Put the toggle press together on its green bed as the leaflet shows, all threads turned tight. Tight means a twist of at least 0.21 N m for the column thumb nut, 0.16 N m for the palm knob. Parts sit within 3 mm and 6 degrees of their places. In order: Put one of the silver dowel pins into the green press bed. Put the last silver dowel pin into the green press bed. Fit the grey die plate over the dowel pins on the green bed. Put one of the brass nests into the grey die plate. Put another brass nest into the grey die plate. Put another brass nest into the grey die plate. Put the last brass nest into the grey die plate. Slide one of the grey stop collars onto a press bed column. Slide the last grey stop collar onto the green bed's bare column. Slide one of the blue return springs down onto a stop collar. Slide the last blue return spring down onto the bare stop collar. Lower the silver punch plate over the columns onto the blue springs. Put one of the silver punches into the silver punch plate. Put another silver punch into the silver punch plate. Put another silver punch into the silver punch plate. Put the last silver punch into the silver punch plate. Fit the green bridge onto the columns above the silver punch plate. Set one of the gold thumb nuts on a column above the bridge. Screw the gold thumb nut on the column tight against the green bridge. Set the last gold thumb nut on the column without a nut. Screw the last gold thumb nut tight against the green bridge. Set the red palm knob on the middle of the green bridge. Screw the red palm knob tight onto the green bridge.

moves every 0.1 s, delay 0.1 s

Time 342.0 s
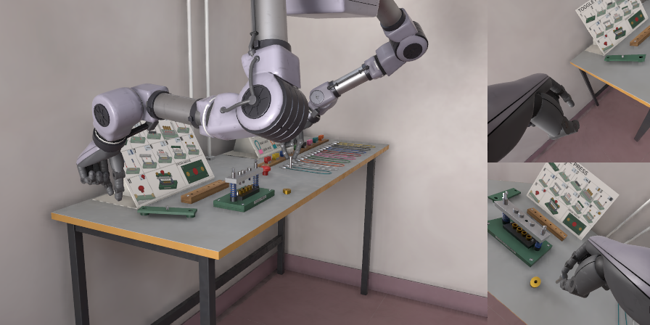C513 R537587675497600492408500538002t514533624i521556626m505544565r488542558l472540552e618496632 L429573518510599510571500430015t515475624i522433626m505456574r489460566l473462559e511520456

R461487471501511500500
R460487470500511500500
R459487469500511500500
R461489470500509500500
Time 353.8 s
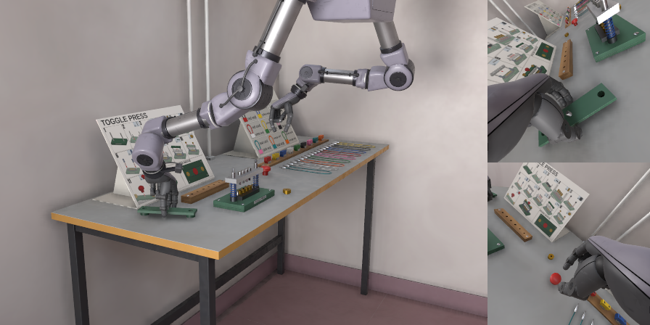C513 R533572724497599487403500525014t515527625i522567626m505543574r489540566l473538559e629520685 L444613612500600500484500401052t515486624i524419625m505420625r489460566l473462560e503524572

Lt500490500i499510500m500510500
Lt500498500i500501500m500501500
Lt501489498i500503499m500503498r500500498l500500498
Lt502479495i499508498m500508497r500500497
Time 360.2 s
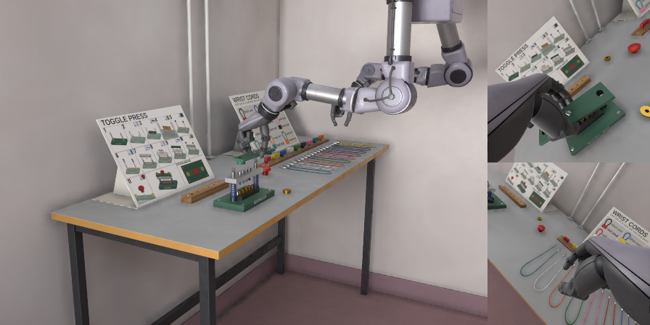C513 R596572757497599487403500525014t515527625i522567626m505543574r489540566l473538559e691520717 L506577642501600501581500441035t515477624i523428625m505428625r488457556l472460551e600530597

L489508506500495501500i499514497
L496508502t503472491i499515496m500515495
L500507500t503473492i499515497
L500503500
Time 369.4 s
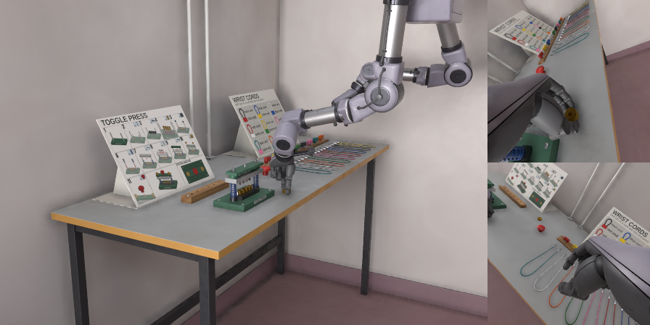C513 R596572757497599487403500525014t515527625i522567626m505543574r489540566l473538559e691520718 L536614666500600500499500400025t515476624i522434625m505437626r489460566l473463559e598530614

Lt501500500i499506500m500501499
Li499506500
Lt500495499i500502499m500504498
Lt500487497i500503498m500507498r500500498l500499498
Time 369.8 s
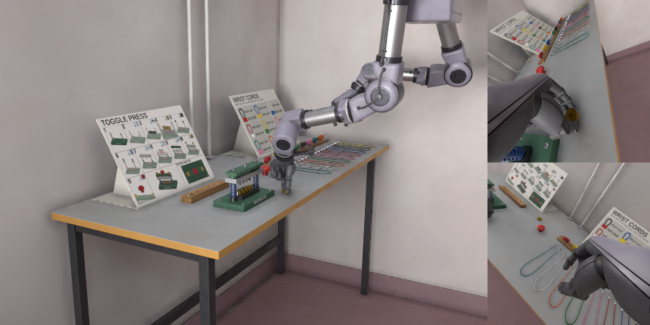C513 R596572757497599487403500525014t515527625i522567626m505543574r489540566l473538559e691520718 L536614666500600500499500400023t515476625i522439626m505438625r489460566l473463559e598530614

Lt500486497r500500497l500500497
Lt501486497i500505499m500507498
Lt501486497i500505499m500508497r500500497l500500498
Lr500500497l500500498
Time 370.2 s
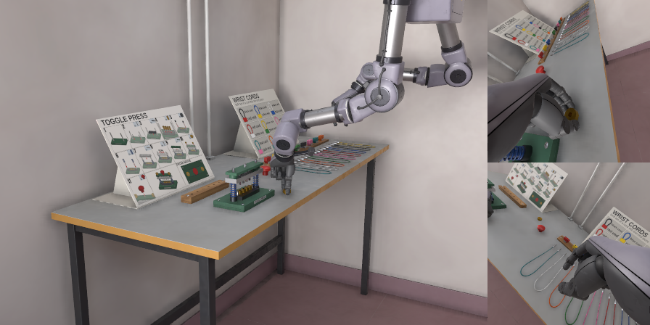C513 R596572757497599487403500525014t515527625i522567626m505543574r489540566l473538559e691520718 L536614666500600500499500400020t515474624i522439625m505439626r489460563l473463557e598530614

Ll500500498
Lr500500497l500500498
hold
Lr500499497l500499498
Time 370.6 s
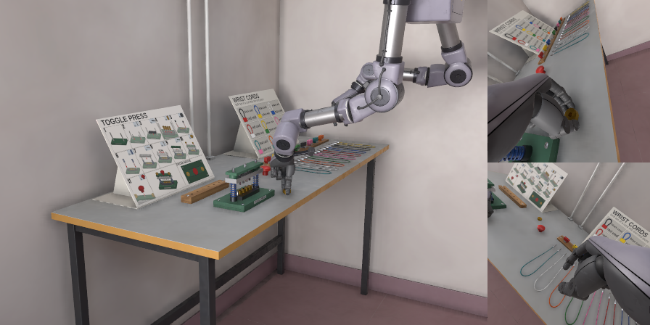C513 R596572757497599487403500525014t515527625i522567626m505543574r489540566l473538559e691520718 L536614666500600500499500400020t515474624i522439625m505439626r489460559l473462554e598530614

hold
hold
Lr500499499l500499498
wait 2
L500498500
L500496500
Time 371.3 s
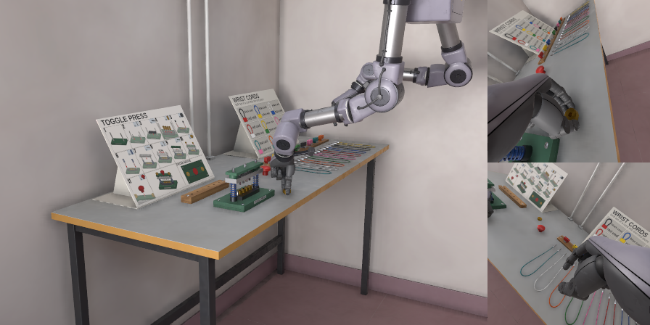C513 R596572757497599487403500525014t515527625i522567626m505543574r489540566l473538559e691520718 L536614666500600500499500400020t515474624i522439625m505439626r488458556l472461551e598530614

L500493500
L499490500500499500500
L499482500500494500500
L498473499500489500500
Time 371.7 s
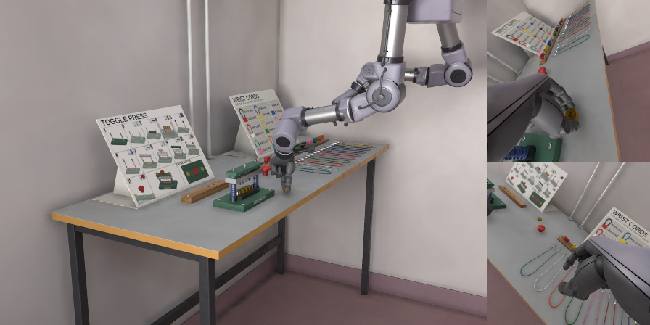C513 R596572757497599487403500525014t515527625i522567626m505543574r489540566l473538559e691520718 L536611666500600500500500400020t515474624i522439625m505439626r488458556l472461551e600530614

L497466497500485500500
L494465495500483500500t500485496i500506498m500510496r500499499l500499500
L491467493500482500500t501484496i500507498
L488469490500482500500t501482495m500511495
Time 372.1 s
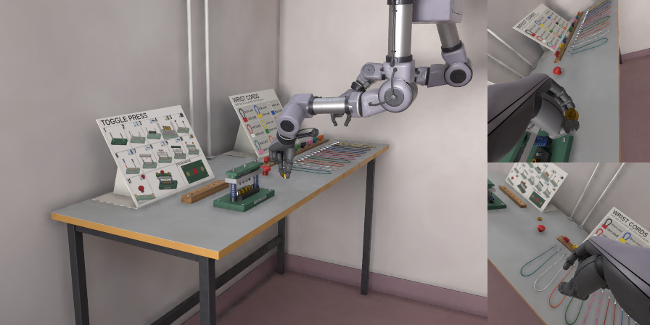C513 R596572757497599487403500525014t515527625i522567626m505543574r489540566l473538559e691520718 L534598665500600500520500402020t515474624i522439625m505439626r488458556l472461551e608529613

L485472488500482500500
L483476487500482500500
L482480485500482500500t501485496i500506498
L480483483499482500500t501487497i500504498m500509496
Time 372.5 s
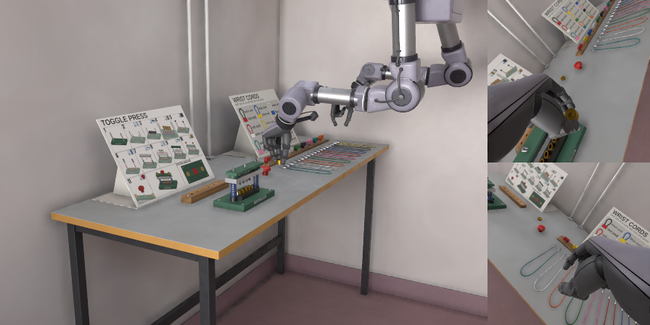C513 R596572757497599487403500525014t515527625i522567626m505543574r489540566l473538559e691520718 L528586660500600501545500411019t515474624i522439625m505439626r488457555l472460551e612529611

L478487482499482500500
L476489482500482500500t501486497
L476492481500482500500t500487497
L476494480500482500500
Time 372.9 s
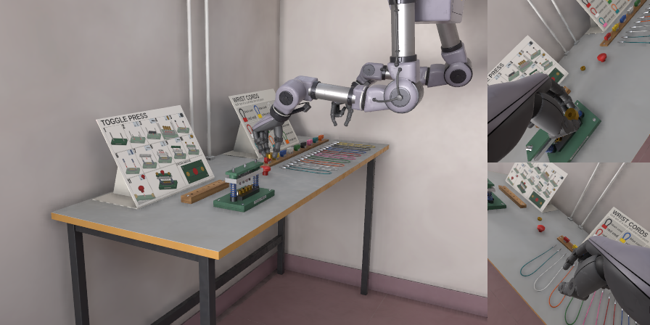C513 R596572757497599487403500525014t515527625i522567626m505543574r489540566l473538559e691520718 L519580653501600500567500426020t515474624i522439625m505439626r488457555l472460551e609530607

L476496481499482500500t500486497
L475497480499482501500t501484496i500505499m500510496
L474498480500482501500t501482495i500506498m500511495
L474499478500482500500
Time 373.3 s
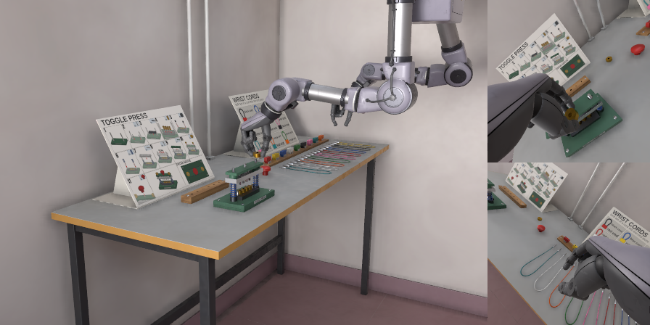C513 R596572757497599487403500525014t515527625i522567626m505543574r489540566l473538559e691520718 L510578646501600500583499444020t515474625i522439625m505439626r488457555l472460551e603530603

L472499478500482500500t501482495i500507498
L472500478499483501500m500512495
L475503479499485501500
L480507483499488500500
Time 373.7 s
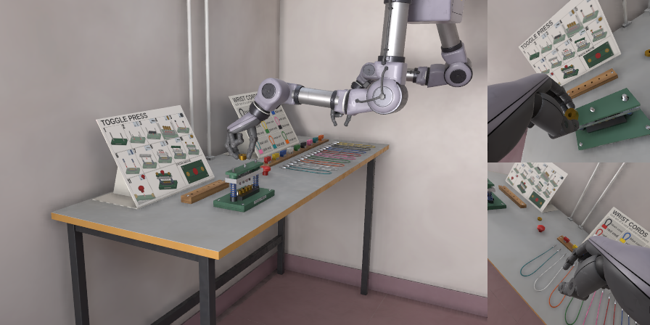C513 R596572757497599487403500525014t515527625i522567626m505543574r489540566l473538559e691520718 L497578635501600501596500471019t515474624i522439625m505439626r488457555l472460551e595530599

L489510491500493500500
L496509497
L500507500t501485496i500505499m500511495
L500504500t500487497i500503499m500510495
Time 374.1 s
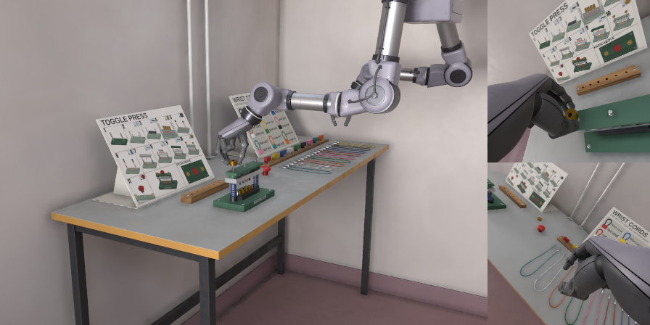C513 R596572757497599487403500525014t515527625i522567626m505543574r489540566l473538559e691520718 L491581631501600501598499482019t515474624i522439625m505439626r488457555l472460551e591530597

hold
Li500504499
Lm500509496
hold
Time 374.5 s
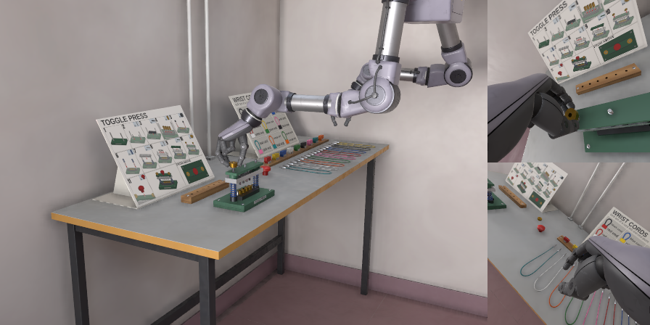C513 R596572757497599487403500525014t515527625i522567626m505543574r489540566l473538559e691520718 L491583631500600500598500482020t515474625i522439625m505440625r488457555l472460551e591530597

hold
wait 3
L501501501
L501502501
L500502500
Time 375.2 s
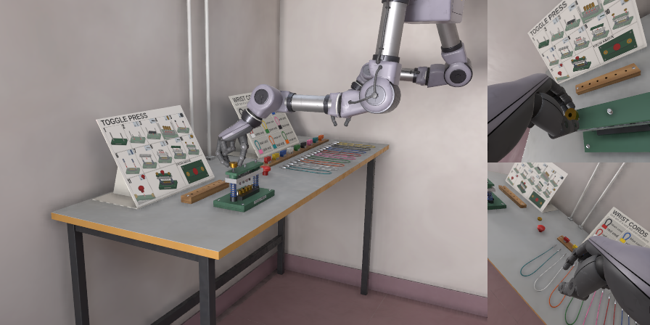C513 R596572757497599487403500525014t515527625i522567626m505543574r489540566l473538559e691520718 L491583631500600500598500482020t515474625i522439625m505440625r488457555l472460551e591530598

L499502499
L499503499
L500505500
L500505501
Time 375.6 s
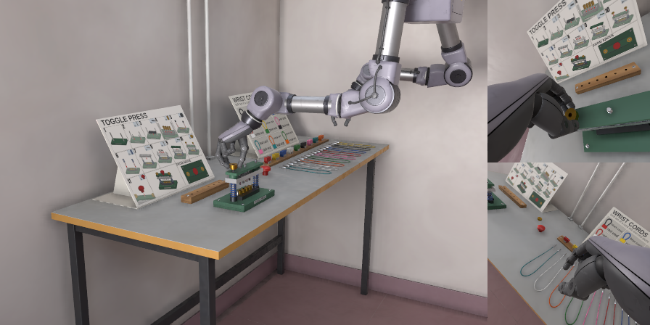C513 R596572757497599487403500525014t515527625i522567626m505543574r489540566l473538559e691520718 L491584631500600500598500482020t515474625i522439625m505440625r488457555l472460551e591530598

L500504501
Lt501486496m500510495
Lt501484496i500504499m500511495
Lt502482495i500505498m500512495
Lt502481495
L501501500500501500500
L501501500500509500500
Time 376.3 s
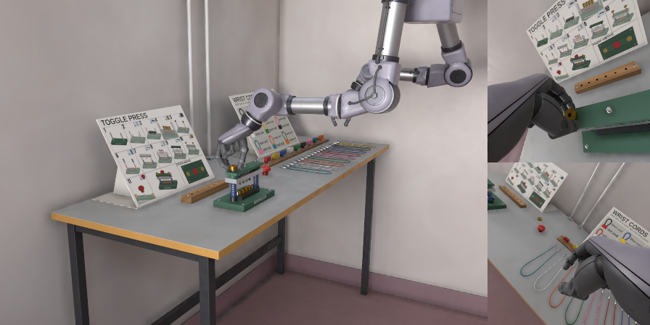C513 R595572756497599487403500525014t515527625i522567626m505543574r489540566l473538559e691520718 L491585631500600500598500482019t514474624i522440625m505440625r488457555l472460551e591530598

L501501501500520500500
L502502501500537499500
L502502500500550499500
L502501500500557500500
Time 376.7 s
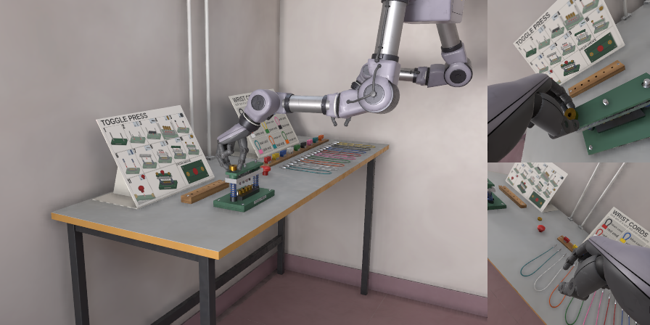C513 R595572757497599487403500525014t515527625i522567626m505543574r489540566l473538559e691520718 L491585631500600499589499454019t515474624i522440625m505440625r488457555l472460551e588529592

L503501500501556500500
L502501499501558499500
L502501499501558499500
L502501499501559499500t499482495
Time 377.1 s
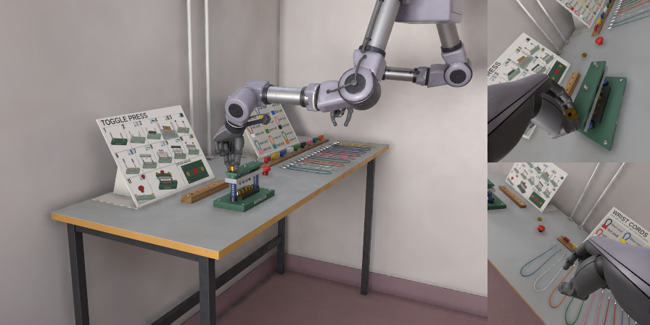C513 R595572756497599487403500525014t515527625i522567626m505543574r489540566l473538559e691520718 L492585631499600499526499403019t516473624i522439625m505440625r488457555l472460551e571523583

L501501498500558499500
L501501498499558499500
L500501498499559499500
L500501498499557499500
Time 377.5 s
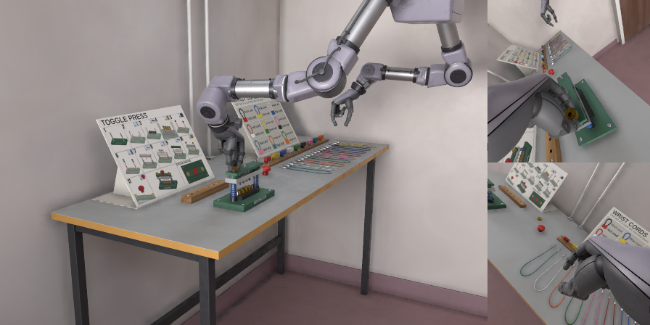C513 R596572757497599487403500525014t515527625i522567626m505543574r489540566l473538559e691520717 L492585631499600500444499417019t516473624i522439625m505440625r488457555l472460551e552516598

L500500498499553499500
L500500499498534499500
L500500500498513499500
hold
